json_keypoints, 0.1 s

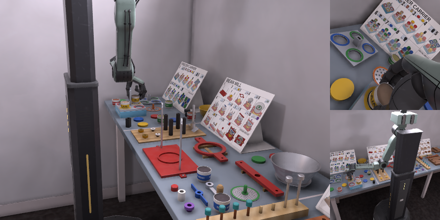R 256 525 91, 0 -1 -100, 99 12 -1, 43, tips 20 22 149, 31 84 150, 8 85 150, -14 52 68. Base. Camera -229 -1366 600, 33 90 -29, 94 -33 2
{"arm": {"points": [256.1, 526.3, 211.2, 224.1, 521.4, 91.4, 287.1, 529.0, 91.0], "thumb": [19.8, 21.8, 148.6], "index": [30.7, 84.1, 149.7], "middle": [8.3, 84.6, 149.7], "ring": [-13.5, 52.1, 67.6]}, "base": [0.0, 0.0, 0.000]}

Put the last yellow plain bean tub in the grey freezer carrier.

{"arm": {"points": [257.0, 527.3, 201.1, 231.9, 523.2, 81.2, 280.5, 529.0, 80.9], "thumb": [20.4, 34.4, 146.9], "index": [29.8, 78.0, 148.6], "middle": [8.2, 77.7, 147.8], "ring": [-13.5, 52.2, 67.6]}}
